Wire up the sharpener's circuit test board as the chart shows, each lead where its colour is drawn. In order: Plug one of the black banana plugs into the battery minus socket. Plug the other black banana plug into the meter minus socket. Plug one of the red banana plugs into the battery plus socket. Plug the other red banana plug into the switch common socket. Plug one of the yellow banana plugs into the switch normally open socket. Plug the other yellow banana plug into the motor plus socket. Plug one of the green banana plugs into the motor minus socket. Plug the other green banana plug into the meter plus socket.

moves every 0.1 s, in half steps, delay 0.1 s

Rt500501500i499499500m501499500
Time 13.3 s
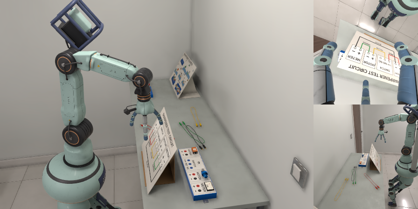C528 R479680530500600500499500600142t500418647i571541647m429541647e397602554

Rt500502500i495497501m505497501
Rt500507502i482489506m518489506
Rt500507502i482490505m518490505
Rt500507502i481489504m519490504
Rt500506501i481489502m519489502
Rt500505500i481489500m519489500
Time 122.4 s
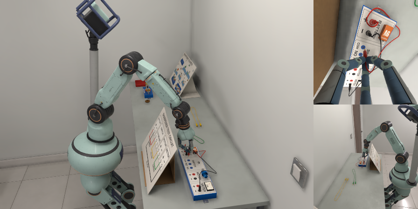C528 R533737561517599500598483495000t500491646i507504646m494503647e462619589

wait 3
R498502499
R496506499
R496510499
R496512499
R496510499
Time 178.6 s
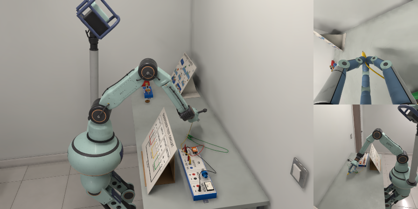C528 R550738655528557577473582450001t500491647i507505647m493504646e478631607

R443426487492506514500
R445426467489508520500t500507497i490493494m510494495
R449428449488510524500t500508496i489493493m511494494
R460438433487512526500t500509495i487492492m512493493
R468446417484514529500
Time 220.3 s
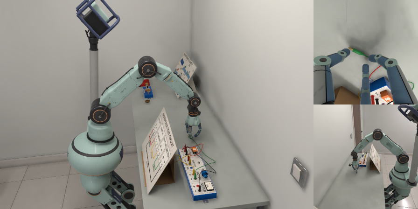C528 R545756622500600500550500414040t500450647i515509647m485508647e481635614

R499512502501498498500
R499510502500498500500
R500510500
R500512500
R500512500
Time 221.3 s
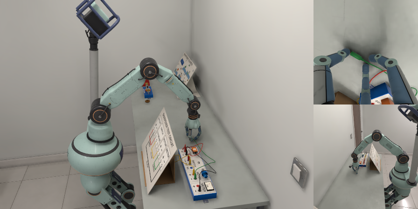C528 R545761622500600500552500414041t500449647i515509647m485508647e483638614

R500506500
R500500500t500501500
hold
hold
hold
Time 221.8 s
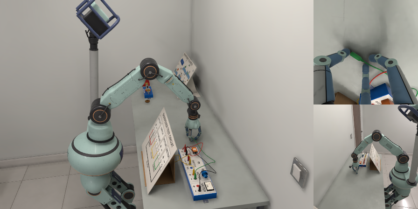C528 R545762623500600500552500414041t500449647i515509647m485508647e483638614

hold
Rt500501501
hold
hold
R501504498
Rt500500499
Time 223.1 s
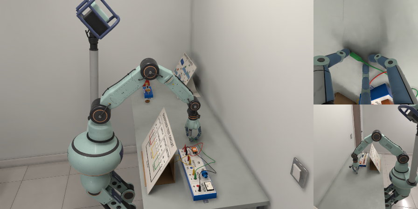C528 R545762622500600500552500414039t500449645i514508647m486508647e483638614

Rm502498500
Rt500502501m502498500
Rt500501501m502498500
Rm503499500
Rt500499500m503499500
Rt500499499m503499500
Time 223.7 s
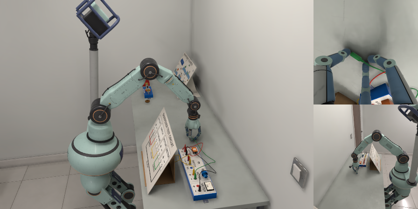C528 R545762622500600500552500414034t500450648i512507647m490506647e483638614

Rt500499498m502498500
hold
Rt500500498
Rt500497500i498498500
Rt500501501
Rt500502502i498498500
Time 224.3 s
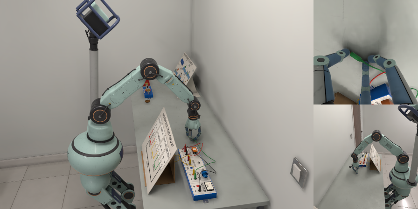C528 R545762622500600500552500414033t500448645i512507647m493504647e483638614

Rt500502502i498498500
Rt500502502i498498500
Rt500502502i497498500
Rt500503501
Rt500502500
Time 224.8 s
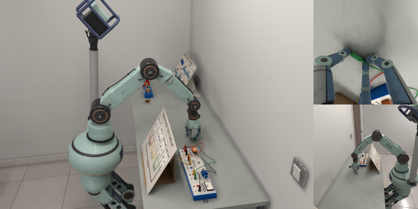C528 R545762622500600500552500414029t500450648i508504647m492504647e483638614

Rt500500499
Rt500497498
hold
Rt500498498
Rt500500499
Rt500502500i499501499
R500494500505500503500t500504501i499502499
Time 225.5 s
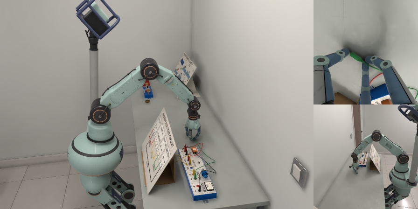C528 R545762622500600500552500414030t500448645i507503647m492504647e483638614

R502484499516500510500t500503502m502501499
R504476493525500515500i500501500m501500500
R504476491530500518500t500499500i500499500
R506476493532500519500
R506478493532500519500
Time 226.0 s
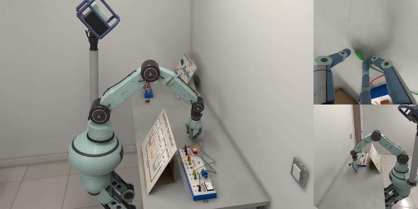C528 R546757622488597519550522416029t500451647i508505647m493504647e486641607

R506480491530500518500
R506480491529498516500
R504482491527500515500
R504488491523500514500
R504490493520500511500
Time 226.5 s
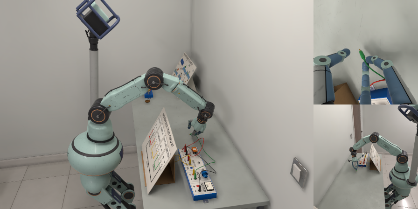C528 R547751620474586543545551426029t500450646i508504647m493504647e491650599

R503492495518500509500
R501494496513500507500
R501496498507500506500
R500498500503500503500
R500500500
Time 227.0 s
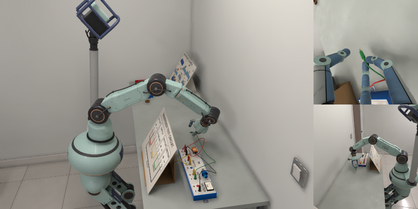C528 R547749619467578553541562433029t500450646i508504647m493504647e493655596

hold
hold
hold
Rt500507500
Rt500503502
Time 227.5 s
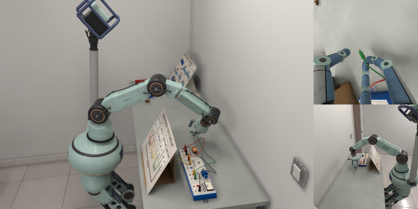C528 R547749619467578553540562433028t500451646i508504647m493504647e494655596

Rt500503502
Rt500503502
hold
Rt500503501
Rt500504501
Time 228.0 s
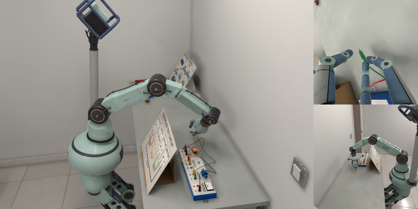C528 R547749619467578553540562433024t500457649i508504647m493504647e494655596

hold
Rt500504501
Rt500504501
hold
Rt500505501
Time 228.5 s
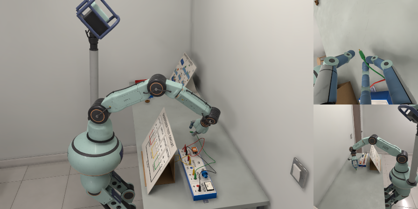C528 R547749619467578553540562433020t500462650i508504647m493504647e494655596

Rt500505500
Rt500506500
Rt500507499
Rt500506500
Rt500506499
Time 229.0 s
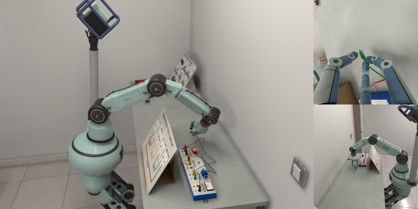C528 R547749619467578553540562433014t500471650i508504647m493504647e494655596

Rt500506499
Rt500507499
Rt500506499
Rt500506499
Rt500506499
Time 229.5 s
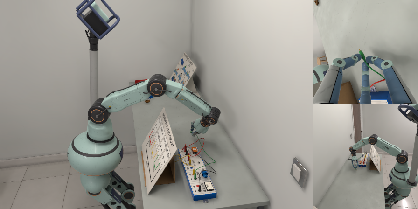C528 R547749619467578553540562433008t500481649i508504647m493504647e494655596

Rt500506499
Rt500506499
Rt500506498
Rt500507498
Rt500507498
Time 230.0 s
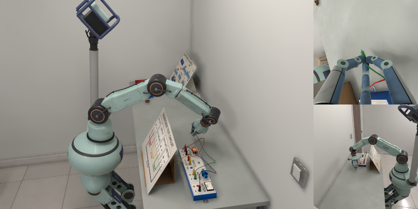C528 R547749619467578553540562433003t500489647i508504647m493504647e494655596

Rt500503499i499499500m502499499
Rt500502499i497498499m504497498
Rt500506497i493495496m508495495
Rt500509495i489493493m512493493
Rt500510495i488493493m513493492
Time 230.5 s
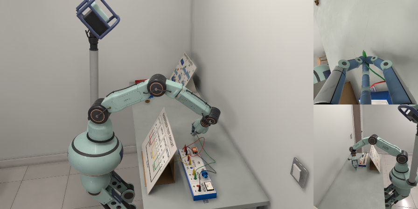C528 R547749619467578553540562433001t500491647i507504647m493504647e494655596

hold
hold
R524484496500496494500
R547466488497492489500
R552452466494486482500
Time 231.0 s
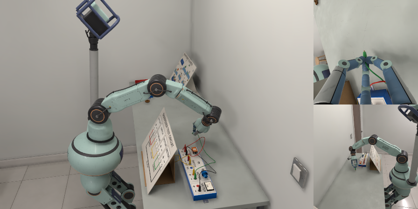C528 R552745618469580551545560434000t500491647i507504647m493504647e494656596

R543446445494482478500
R530444425494480476500
R515450411492480475500
R504458408492480477500
R496460404492480477500
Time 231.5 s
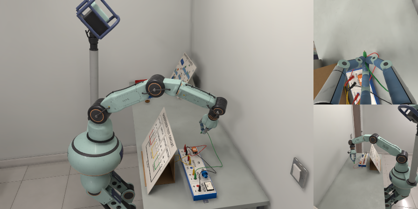C528 R560732598479589541568543441000t500491647i507504647m493504647e491652590

R491464402491478479500
R487466401489478480500
R485472401489480480500
R481474400489480480500
R477476401488478482500
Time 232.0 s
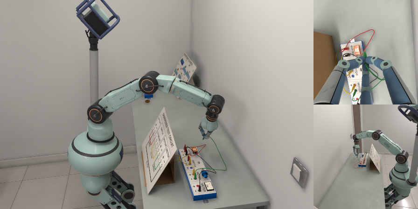C528 R557724570490595530585523453000t500491647i507504647m493504647e483643581

R474480402488478484500
R474486402488480484500
R474488402488480484500
R473492400486478484500
R472496402486478484500
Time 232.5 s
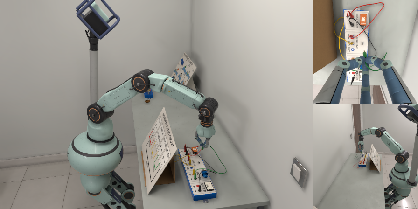C528 R550720542501598518595505470000t500491647i507504647m493503647e476638573

R470502403484476483500
R468510403484476483500
R470526409483476485500
R472540418481476487500t500508496i490494494m511494494
R480552443483480487500t500506497i493496496m508496495
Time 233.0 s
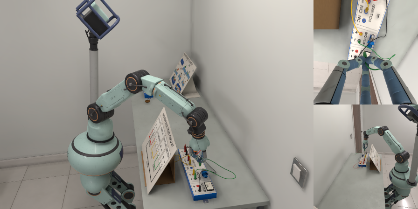C528 R542725516513599505599488493000t500491647i507504647m493503647e470636566

R488558468486484490500m509495495
R495554486t500507496i491495495m510495494
R501544496t500508496i490494494m511494494
R502526501t500509495i489493493m512493492
R499510502
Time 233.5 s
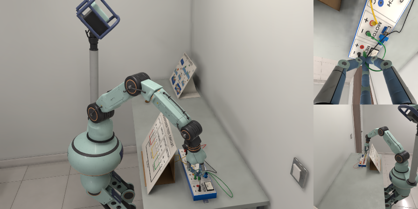C528 R541737512517599501599483501000t500491647i507504647m493503647e470638563

Rm512494493
R500500500500498500500t500506497i493496496m508496495
hold
R500500500
Rt500507497i492495495m510495495
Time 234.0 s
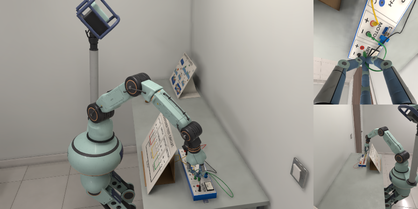C528 R541738512517599501599483502000t500491647i507504647m493503647e471638563

Rt500508496i491494494m511494494
Rt500509496i489494494m512494493
Ri489494493
Rt500506497i492496496m508496495
hold
hold
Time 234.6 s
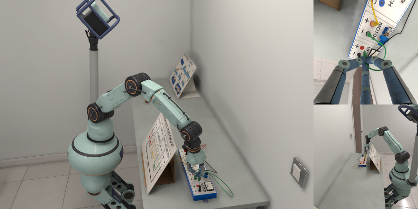C528 R541738512517599501599483502000t500491647i507504647m494503647e470638563

R498504501
R493508502
R491508502
R491508502
R494508500
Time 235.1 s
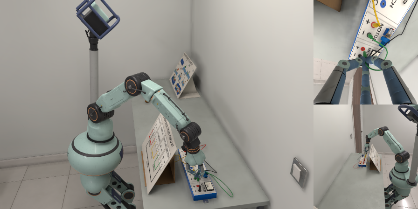C528 R539739512517599501599483502000t500491647i507504647m494503647e470638564

R498508499
R501508498
R503508497
R503508497
R503508497
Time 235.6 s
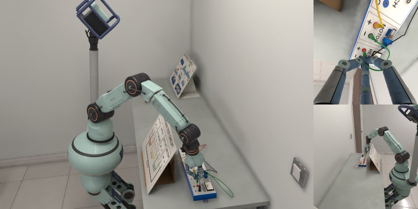C528 R539741512517599501599483502000t500491647i507504647m494503647e471639563

R503506497
R503506497
R503506497
R503508497
R503508497
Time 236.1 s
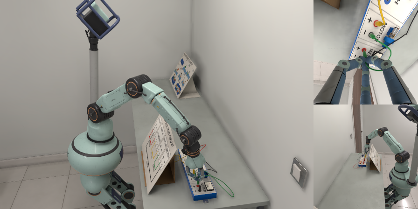C528 R540743511517599501599483502000t500491647i507504647m494503647e472640562

R502506499
R501506498t500507497i491495495m509495495
R500500500t500508496i490494494m511494494
Ri489493494m512493493
Rt500509495i488493493m512493492
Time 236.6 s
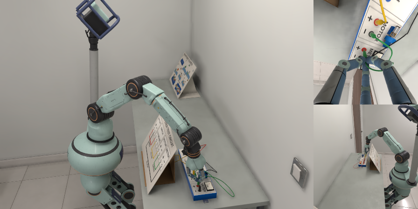C528 R540743511517599501599483502000t500491647i507504647m494503647e472641562

Rt500508496i490494494m511494494
Ri489494494m512494493
Rt500506497i492496496m508496495
R499502502499500502500
R498502506500500508500
R498502508500500516500i491495495m509495495
R498502506499500518500t500507496i490494494m510494494
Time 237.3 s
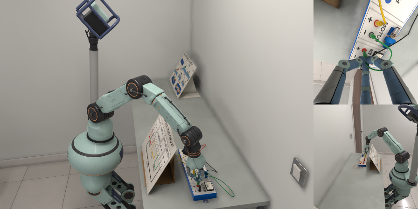C528 R540743512512599500599488502000t500492647i507504647m494503647e473642562

R498504506498502516500i491495495
R499508504t500506497i492495496m508495495
R499510502t500507497i491495495m509495495
R500510500t500508496i490494494m511494494
R500510500t500509496i489494494m512494493
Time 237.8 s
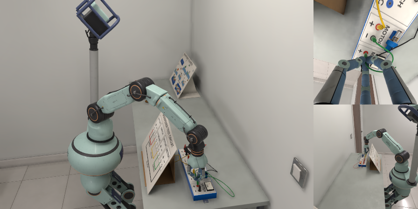C528 R539744513504600499600496501000t500491647i507504647m494503647e475644562

R500510500t500509495i488493493m512493492
R500510500
R500512500
R500512500
R500514500
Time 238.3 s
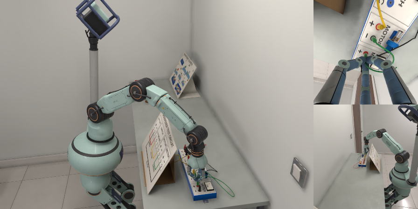C528 R539745512504600499600496501000t500492646i507504647m494503647e475645562

hold
R500516500
R500518500
R500518500
R498518499
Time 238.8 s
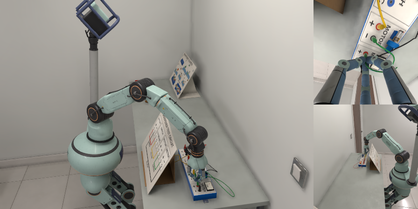C528 R539746512504600499600496501000t500492646i507504646m494503647e476645562

R498520499
R500522500
R500522500
R500524500
R498524499
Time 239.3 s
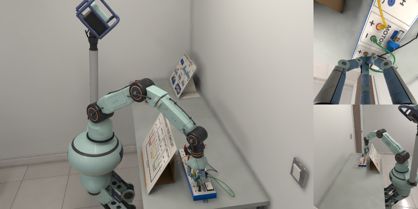C528 R539746512504600499600496502000t500492646i507504646m494503646e476645562

R498520501
R498526501
R498530499
R498532499
R500500500
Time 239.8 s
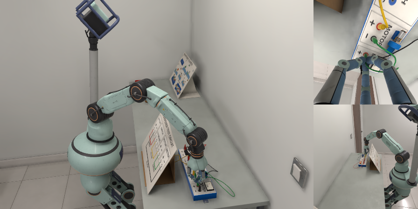C528 R539747512504600499600496502000t500492646i507504646m494503646e476646562

hold
hold
hold
hold
hold
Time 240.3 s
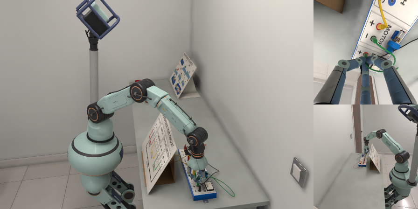C528 R539747512504600499600496501000t500492646i507504646m494503647e476646562

R498502501
R498500501
R498498499
hold
R500498500
hold
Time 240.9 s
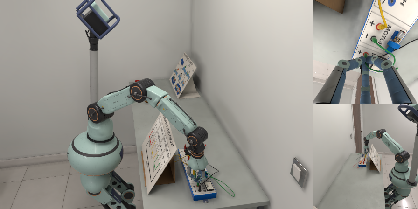C528 R539747512503600499600497501000t500492646i507504647m494503647e476646562

hold
Rt500497500i502501500m497502500
hold
Rt500497500i502502500
Rt500496500i503501500m497501500
Rt500496500i503501500m497501500
Rt500496500i503501500
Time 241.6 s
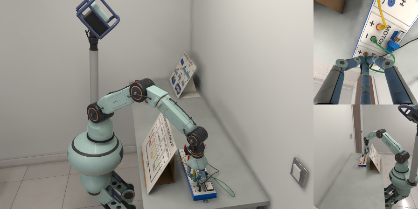C528 R539746513504600499600496501008t500486646i511506647m491505646e476645562

Rt500496500i502502500m497502500
Rt500496500i503502500
Rt500496499i503502500m497502500
Rt500496500m496502501
Rt500495500m496502501
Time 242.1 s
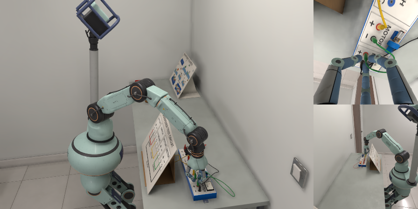C528 R539746513504600499600496501017t500480646i514508646m489507646e476645562

Rt500494501
R500496500t500496501i507504500m490506501
R498470499t500486500i517510500m477513500
R498440499t500476500i527515500m464520498
R499416502502500501500m465519496
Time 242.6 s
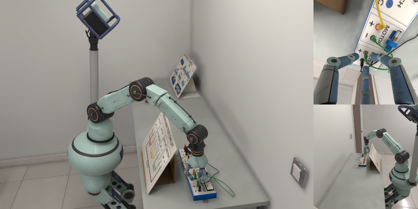C528 R539742512503600499600497501043t500469647i524514647m475515647e475644563

R501410511502502501500m480511498
R501422542499506502500m499501501
R503444575499510502500m507496502
R504458594501510502500m508496502
R506464597501510502500
